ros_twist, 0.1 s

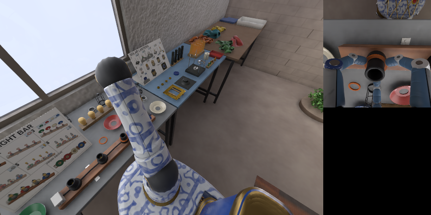R 408 -220 873, -1 -4 -100, 50 87 -4, 46, tips 0 -34 135, 26 14 132, -26 14 132. Base. Camera -12 90 1601, 40 -51 -76, -78 -62 0

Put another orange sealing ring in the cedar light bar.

twist: {linear: {x: 0.000, y: 0.000, z: 0.023}, angular: {x: 0.00, y: 0.00, z: 0.00}}
gripper: {position: 0.050}
thumb: {thumb_x: 0.000, thumb_y: -0.011, thumb_z: 0.011}
index: {index_x: 0.010, index_y: 0.006, index_z: 0.005}
middle: {middle_x: -0.011, middle_y: 0.009, middle_z: 0.006}
cmd_vel: {linear: {x: 0.000, y: 0.000}, angular: {z: 0.00}}
